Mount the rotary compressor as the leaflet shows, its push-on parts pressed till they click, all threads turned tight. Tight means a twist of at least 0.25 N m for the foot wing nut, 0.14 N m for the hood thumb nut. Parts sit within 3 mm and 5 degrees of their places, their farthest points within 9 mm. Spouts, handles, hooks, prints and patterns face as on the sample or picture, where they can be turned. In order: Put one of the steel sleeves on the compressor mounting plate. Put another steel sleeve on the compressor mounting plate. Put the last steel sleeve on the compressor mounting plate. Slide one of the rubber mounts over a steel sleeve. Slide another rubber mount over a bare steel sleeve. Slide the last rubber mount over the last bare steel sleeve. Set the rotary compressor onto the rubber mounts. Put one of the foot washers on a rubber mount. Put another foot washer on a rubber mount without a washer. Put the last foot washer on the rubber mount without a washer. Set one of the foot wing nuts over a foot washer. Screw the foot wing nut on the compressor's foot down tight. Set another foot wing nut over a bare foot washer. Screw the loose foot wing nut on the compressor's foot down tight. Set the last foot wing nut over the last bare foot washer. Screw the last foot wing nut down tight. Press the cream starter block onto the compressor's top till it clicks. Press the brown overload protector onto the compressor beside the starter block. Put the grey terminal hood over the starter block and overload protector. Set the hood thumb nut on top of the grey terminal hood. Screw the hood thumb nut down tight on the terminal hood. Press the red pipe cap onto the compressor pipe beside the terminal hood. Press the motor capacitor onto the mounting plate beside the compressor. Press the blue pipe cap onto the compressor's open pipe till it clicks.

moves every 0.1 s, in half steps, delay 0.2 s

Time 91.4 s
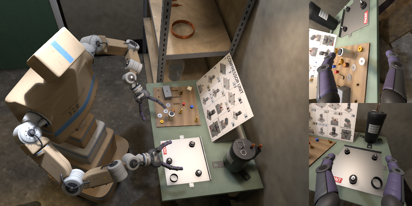C557 R539812377591532528530500405126t500426646i500573647e423804341 L517824441559557443420553471126t500574646i500427647e480800535

L559436432472480520500
L557438430473480518500
L558438426473480516500e515502411
L555442421472482513500e497520400
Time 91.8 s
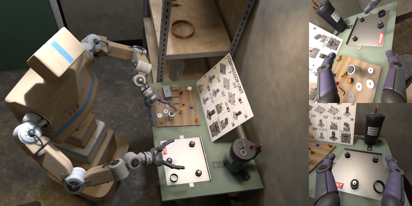C557 R539812377591531528529500404126t500426646i500573647e423804341 L529813428559554440420536452126t500574646i500427647e488796519

L551446420472482511500e486526400
L548448417473482510500e484518403
L545452414475482508500
L537460419476484504500
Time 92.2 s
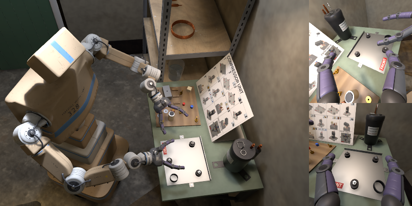C557 R539812377591531528529500404126t500426646i500573647e423805341 L541801411562549438424516437126t500574646i500427647e487799497

L532466424477488500500
L525472434482490497500
L518480447486492497500
L508488469
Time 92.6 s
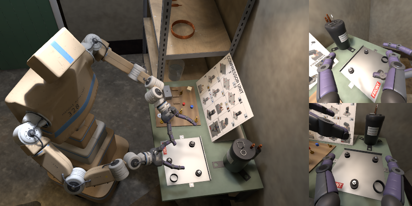C557 R539812376591531528529500404126t500426646i500573647e423805341 L549793393566541437430502429126t500574646i500427647e488794486

L502496492497498497500
hold
hold
hold
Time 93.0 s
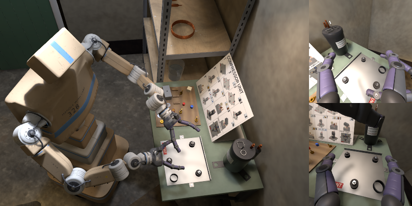C557 R539812376591531528529500404126t500426646i500573647e423805341 L551792387568537437432500427126t500574646i500427647e487792483

hold
R496496501 L497496503
R494496500 L495496505
hold
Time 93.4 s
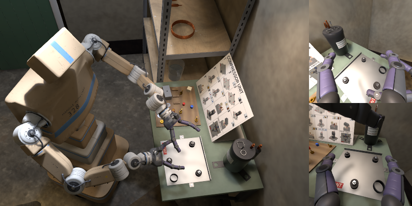C557 R539812376591531528529500404126t500426646i500573647e423805341 L551792387568537437432500427126t500574646i500427647e487792483

hold
hold
B501500500
B505502500
B511504500
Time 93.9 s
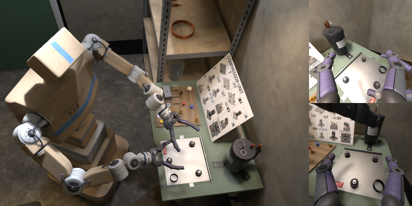C557 R539812376591531528529500404126t500426646i500573647e423805340 L551792387568537437432500427126t500574646i500427647e488792483

B518506501
B524508501
B529510502
B533512502
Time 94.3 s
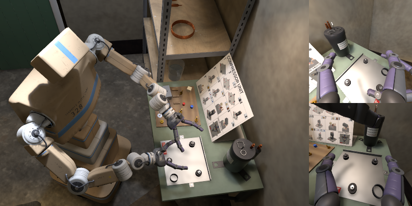C557 R546812376591531528530500404126t500426646i500573647e430805340 L558792387568537437432500426126t500574646i500427647e495792483

B536513502
B539513502
B542514502
B543515502
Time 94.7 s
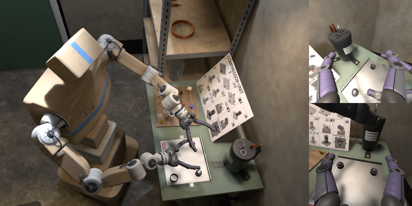C557 R563812377591531529530500405126t500426646i500573647e447805340 L575791388569537437433500426126t500574646i500427647e511792483

B543515502
B541514502
B539513502
B536513502
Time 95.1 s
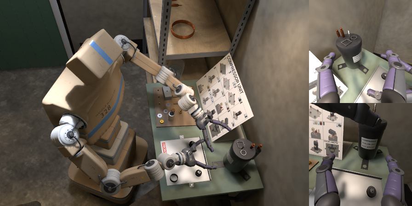C557 R585812377590531529531500405126t500426646i500573647e467805340 L597792388569537438433500426126t500574646i500427647e530792483

B534512502
B530510502
B524508501
B518506501
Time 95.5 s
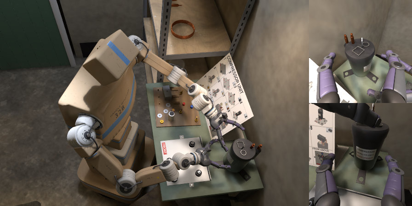C557 R600812378590531530531500405126t500426646i500573647e482805340 L612792389569537438434500425126t500574646i500427647e545792484

B511504501
B506502501
L498498501
hold
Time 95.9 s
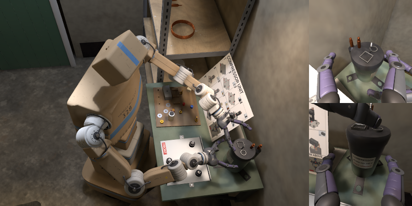C557 R604812378590531530532500405126t500426646i500573647e488805339 L616791390569537438434500425126t500574646i500427647e550793484

hold
hold
hold
hold
hold
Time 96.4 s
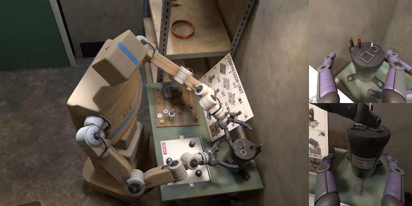C557 R604812378590531530532500405126t500426646i500573647e489805340 L616792389569537438434500425126t500574646i500427647e550792484

hold
hold
L499496504
hold
hold
hold
hold
hold
L498496501
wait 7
R505502495500502500500 L496510484500502500500
R515506489 L496522468
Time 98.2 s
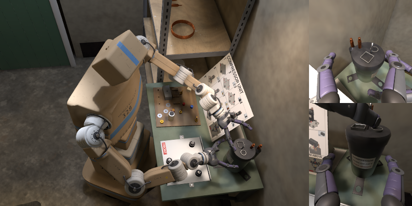C557 R604812378590531530532500405126t500426646i500573647e489805340 L616791390569537438434500425126t500574646i500427647e550792484

R524510494500502500500 L499532465500502500500
R533512500 L503538472
R541512508500502500500 L505542479
R543510511 L508542485
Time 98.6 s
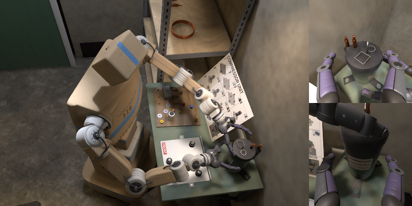C557 R610815377590531529530500405126t500426646i500573647e492803342 L616798382568538438433500426126t500574646i500427647e549792479

R534510513 L505534489
R524506510 L503524495
R513502507 L500510498
hold
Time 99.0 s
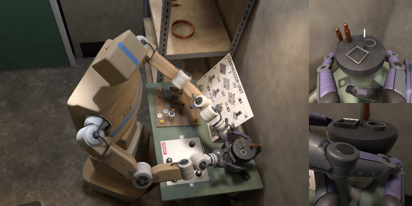C557 R617817378591531529530500405126t500426646i500573647e498799348 L618806380568537437433500426126t500574646i500427647e547793476

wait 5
Rt500505500i500495500 Lt500495500i500505500
hold
Rt500505500i500495500 Lt500495500i500505500
Rt500504500i500496500 L498498501t500496500i500504500
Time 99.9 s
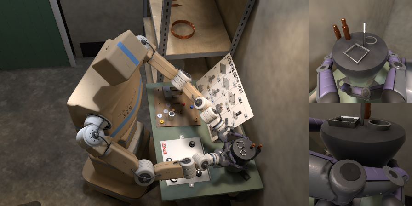C557 R618818379591531528530500405121t500431646i500568647e499799349 L618807379568537437433500426120t500569646i500432647e547793476

Ri500495500 Li500504500
Rt500503500i500496500 Lt500497500i500504500
Rt500502500i500499500 Lt500498500i500499500
Rt500503500i500501500 Lt500497500
Rt500503500 Lt500494502i500514503
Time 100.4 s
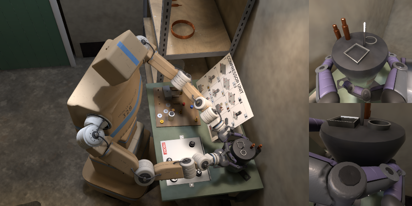C557 R618818379591531528530500405112t500435646i500564647e499799349 L618807379568537437433500426113t500565646i500435647e547793476

Rt500501500i500499500 Lt500475502i500543500
Rt500516502i500472502 Lt500457498i500567489
Rt500535500i500445496 Lt500451496i500572485
Rt500549495i500428485 Lt500451495i500572484
hold
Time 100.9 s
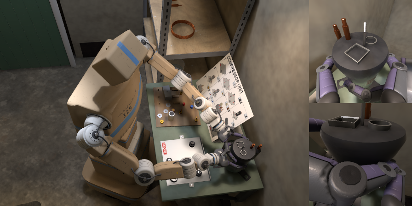C557 R618818379591531528530500405108t500439646i500563647e499799349 L618807379569537438433500426108t500562647i500438647e547793476

R498488501t500549493i500428483 L498488501
R498474501 L498474501e508482500
R498458500 L498458501
R498442501 L497442503499502498500
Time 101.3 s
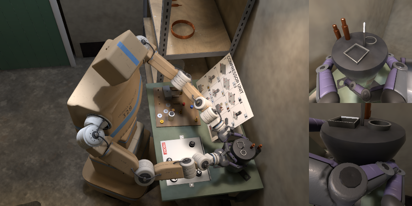C557 R618817379590532528530500405106t500440646i500562647e499799349 L618807379568539438433500426108t500561647i500437647e547792476

R496426501 L495426503
R491416504 L489422503
R493418504 L486414507
R493416502 L488422505
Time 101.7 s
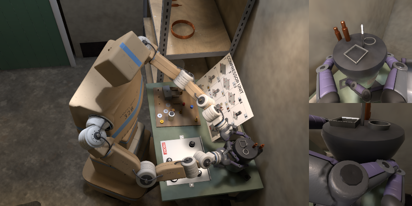C557 R619811378590534527529500404106t500440646i500562647e499797347 L619800379568539438433500426108t500562647i500437647e549790476

R494436500e516470496 L493442504
R496458499e511476497 L493464502
Re510484502
hold
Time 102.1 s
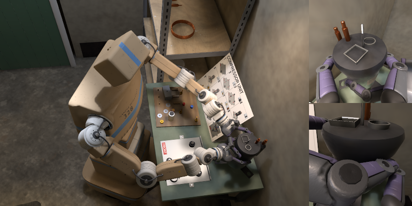C557 R618802378590533527529500404106t500440646i500562647e500794346 L619791379568538438433500426108t500562647i500437647e550786475

L492482506
hold
hold
hold
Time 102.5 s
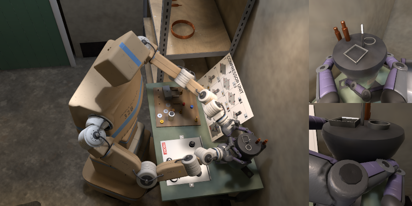C557 R618802378591532527529500404106t500440646i500562647e500794346 L619791379569538438433500426108t500561647i500437647e550786475

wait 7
B497498500
B486493500
B472486500
R483474502 B460480500
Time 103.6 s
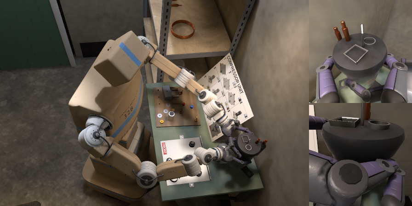C557 R618802378590533527529500404106t500440646i500562647e498794346 L618791379568538438433500426108t500561647i500437647e547786475

B454477500
R488478499 B452476499
L495490503 B457479499
B467484500
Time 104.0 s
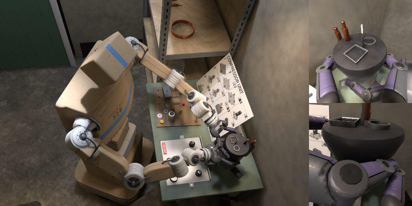C557 R595801376591532527529500404106t500440646i500562647e477794343 L595790376569538438433500426108t500561647i500437647e527787472

B483492500
B490497500
B483498500
B468497500
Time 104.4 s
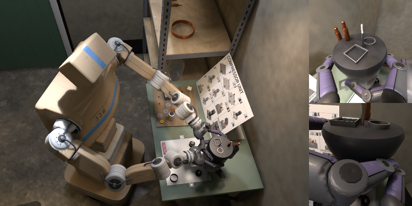C557 R585802374591532527529500404106t500440646i500562647e467794343 L585790375568538438433500426108t500561647i500437647e516786471

R479470503 B455496500
B449496500
B450495501
R502488500 B457496500
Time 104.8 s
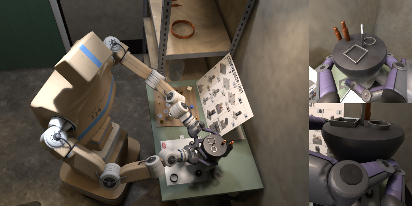C557 R571802378591532527529500404106t500440646i500562647e450795346 L572790379568538438433500426108t500561647i500437647e500787476

B471498499
B488500499
R502480500
hold
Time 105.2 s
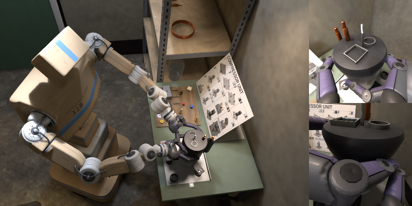C557 R555802382591532527529500404106t500440646i500562647e438794350 L556791383568538438433500426108t500562647i500437647e488786478

hold
hold
R489474503
hold
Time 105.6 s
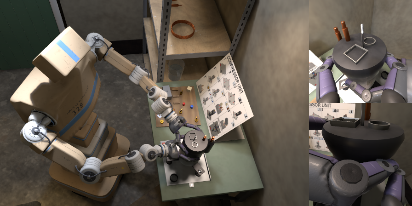C557 R557802382591532527529500404106t500440646i500562647e438794350 L557791382568538438433500426108t500561647i500437647e488787479

hold
hold
hold
R489484501500500500500 L492484508500500500500
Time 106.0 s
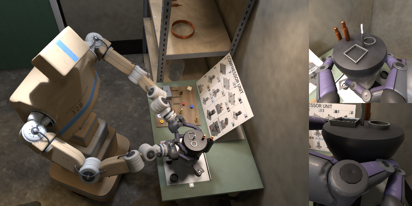C557 R557802382591532527529500404106t500440646i500562647e438794350 L557791383568538438433500426108t500561647i500437647e488786479

hold
hold
hold
hold
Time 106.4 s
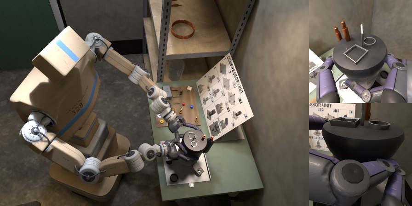C557 R556802382590533527528500404106t500440646i500562647e438794350 L557791383568539438433500426108t500562647i500438647e488786478

hold
L492482506
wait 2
R491488502500500494500 L490490506500500494500
R489496503500498492500 L488496507500500492500
R489502503501498490500 L486502507501500490500
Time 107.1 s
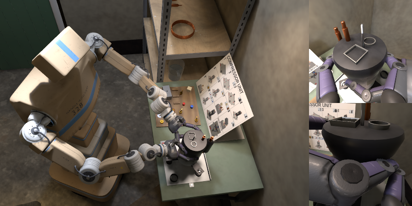C557 R556802382591532527528500404106t500440646i500562647e438795350 L556791383569538438433500426108t500562647i500437647e488787479

R491498504502498490500 L488500507501500490500
R491498502 L490500506
R491500502 L492500506
R494500500 L492500506
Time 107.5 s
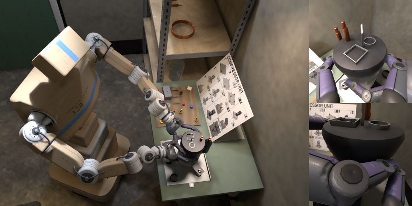C557 R555806382592528528529500404106t500440646i500562647e435799350 L555795383571535439433504425108t500562647i500437647e487790481

R493498502 L494500507
R493492502
hold
hold
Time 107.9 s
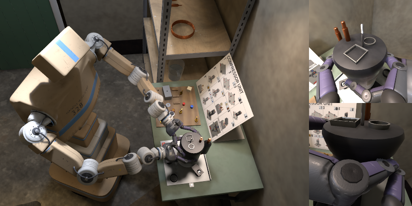C557 R555809382592528528529500404106t500440646i500562647e435800350 L555798383571535439433504425108t500562647i500438647e487791481

R494482500
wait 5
R496486501499500496500 L493486504
R496488501 L495490505499500496500
R496490501 L495492505
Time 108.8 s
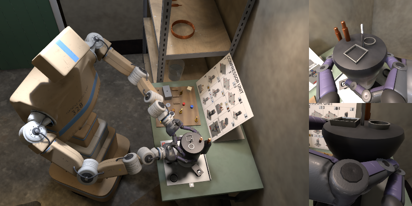C557 R555809382592527528529499404106t500440646i500562647e435800350 L555798383571535439434504425108t500562647i500437647e487791481

R496488501 L495488505
R498486500 L497486503
R500486500 L499486504
R491486502 L490488508
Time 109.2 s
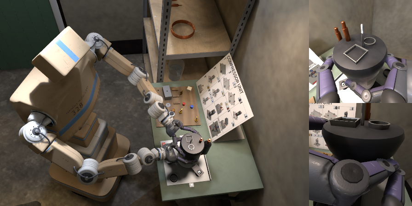C557 R556810382592527528529499404106t500440646i500562647e435800351 L556799383571534439434504425108t500562647i500437647e487791481

R482486506 L483488510
R490486508499498498500 L489488512500498498500
R500486508 L501486513
R500484498500500498500 L500486502498502500500
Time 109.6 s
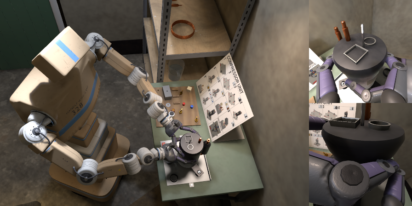C557 R555811382592527528529499404106t500440646i500562647e434801351 L554799383572534439434505425108t500562647i500438647e487792482

R492486490500502498500 L493486494
R489484493500500498500 L490486498
R493482504 L492484508500498498500
R496486507 L495488511
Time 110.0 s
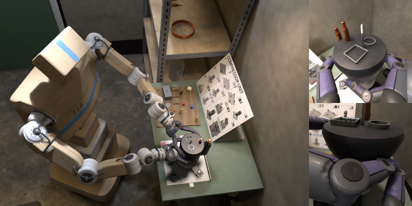C557 R555811382592527528529499404106t500440646i500562647e434801351 L555800382571535439433504425108t500562647i500437647e486792481

R495490503 L496492507500502498500
R496492501 L495494505
R494492500 L493492504
L492490506
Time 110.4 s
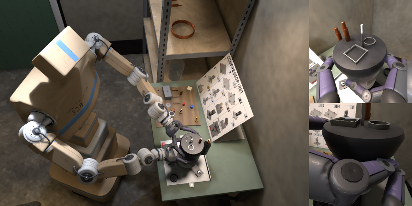C557 R555812382592527528529499404106t500440646i500562647e434801351 L555801383571535439434504425108t500562647i500437647e486792481

hold
hold
hold
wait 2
R498498501t500525501i500460500 L497498503t500475501i500540500
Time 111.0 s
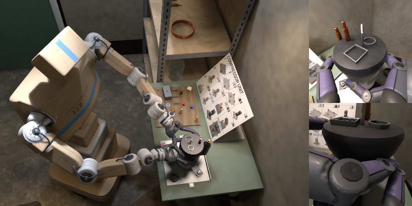C557 R555812382592527528529499404106t500440646i500562647e434801351 L555801383571534439434505425108t500562647i500437647e486793481

R498496501t500499500i500500501 Lt500499500i500500501
R497494503t500498500i500502500 L497496505t500502500i500498500
Rt500496500i500503500 Lt500504500i500497500
R496506501t500489500i500508500 L499504506t500511499i500493500
R494504500t500488500i500509500 L499502506t500511499i500492500e504494501
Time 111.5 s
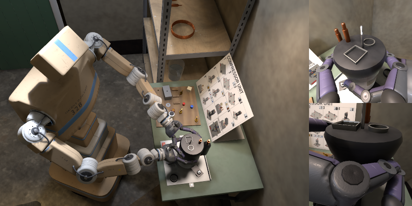C557 R555811382593525528529499404112t500437646i500566647e435801352 L555800383571533438433505426114t500564647i500434647e486792481

R479500495t500492500i500506500 L486498515t500507500i500495500e505504514
R459496490t500498500i500501500 L470492527t500501500i500499500e503516528
R450490487t500501500i500498500 L460486535e502522533
R448484485e468514465 L458480537e502520533
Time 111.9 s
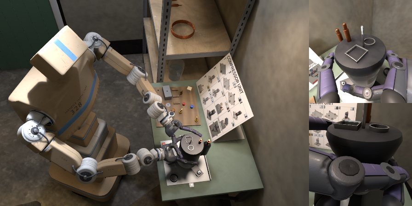C557 R553812381592526528529499404126t500425646i500575647e432803349 L553800385571534439433505426126t500575646i500426647e487794484

R450484485e470510465 L461480533e499516527
R453484488 L465482532
R459486490 L468482527
R467488492 L476486523
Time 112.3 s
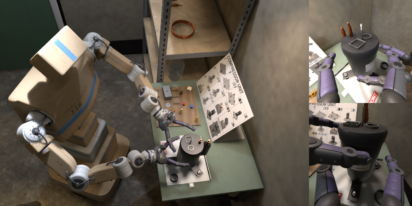C557 R542809378592526528529499404126t500426646i500573647e424807342 L545797392571534438433505426126t500574646i500427647e487798491

R481490495 L484490513
hold
hold
hold
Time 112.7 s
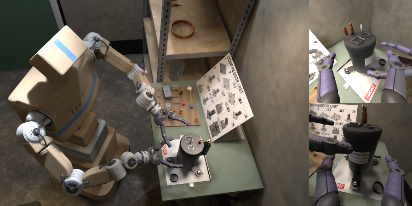C557 R537807376592526528529499404126t500426646i500573647e421808340 L541795395571534439433505426126t500574646i500427647e486800493

hold
hold
Ri500501500
Rt500499500
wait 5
Rt500506500i500494500 L474490520495500503500
R495498503496500499500t500512500i500488500 L444484539492500506500
R477500502484496500500t500511500i500488500 L421488552484500513500e468552529
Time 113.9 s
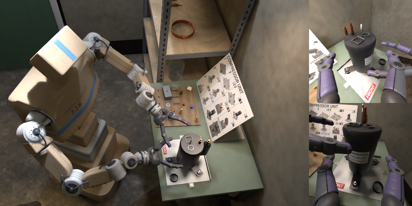C557 R537807376592526528529499404126t500425646i500574647e421807340 L540795395571534439433505426126t500574646i500427647e486801494

R457504499469490500500t500509500i500489500 L410498551477502519500e450564526
R446512501454484503500t500507500i500489500 L405512550473502524500e419582518
R445520505444480502500t500506500i500489500 L407524549474502528500
R447524507437476503500t500506500i500489500 L410538545476502529500
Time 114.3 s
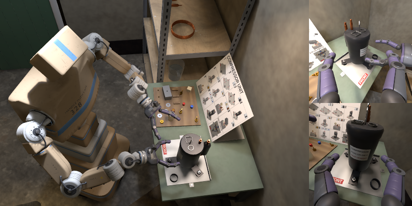C557 R531809376591531528534484407102t500440647i500558647e417806334 L523794406567533433433488427126t500574646i500427647e474815499

R449528507435474504500t500506500i500489497 L414550546479504528500e369568504
R450528510435470504500t500507499i500489492 L422562548485504527500e376552510
R448530509437468505500t500508499i500487486 L430574548492504523500e402532535
R448530509439466505500t500508497i500488487 L439582544502506517500e429520558
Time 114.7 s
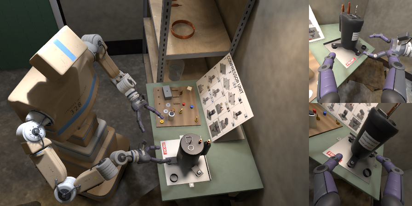C557 R520815377586545526549447431080t500448646i500544645e415801328 L505803415558534426436463433126t500574646i500427647e448830501

R450530510441464506500t500508495i500491492 L447590544509508513500e436512564
R450530510443462506500t500508492i500497497 L458592545516510510500e445506562
R446534509445458507500t500512488i500498499 L462594544519510505500e448498559
R442536510447456507500t500511489 L468596545524510504500e453496556
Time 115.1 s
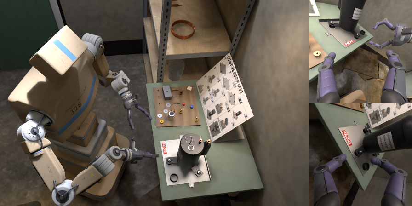C557 R509822379578558523563426475054t500459642i500529631e416795325 L493821425550543425438457434126t500574646i500427647e433833514

R442536510449456507500t500508497i500494498 L473594549526512503500e465494549
R440536509449452507500t500507503i500482493 L476596552527512501500e470490546
R436538508450450508500t500495503i500501500 L478594554527512499500e472490544
R434538508454448509500t500498496i500506502 L477592556529512501500e479488540
